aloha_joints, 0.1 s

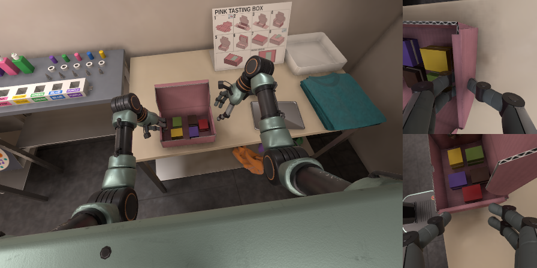R joints 29 2 76 32 -103 15, 560 -142 131, 0 48 -88, 99 -13 -8, 55, tips 0 -37 146, 12 36 146, -12 35 147. L joints 19 -7 78 10 -88 -88, 555 122 51, 16 -28 -95, 3 96 -28, 2, tips 0 3 140, 12 -15 147, -12 -16 147. Torso joints 803. Base. Camera 113 -8 747, 49 -6 -87, -13 -99 0
[0.338, -0.120, 1.358, 0.169, -1.530, -1.537, 0.01, 0.000, 0.003, 0.140, 0.012, -0.015, 0.147, -0.012, -0.016, 0.147, 0.501, 0.040, 1.324, 0.553, -1.802, 0.270, 0.44, 0.000, -0.037, 0.146, 0.012, 0.036, 0.146, -0.012, 0.035, 0.147, 0.803, 0.000, 0.000, 0.000]

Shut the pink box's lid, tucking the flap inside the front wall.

[0.343, -0.125, 1.304, 0.156, -1.499, -1.537, 0.00, 0.000, -0.016, 0.130, 0.012, 0.011, 0.135, -0.012, 0.010, 0.135, 0.516, 0.039, 1.292, 0.551, -1.790, 0.262, 0.44, 0.000, -0.037, 0.146, 0.012, 0.036, 0.146, -0.012, 0.036, 0.146, 0.802, 0.000, 0.000, 0.000]
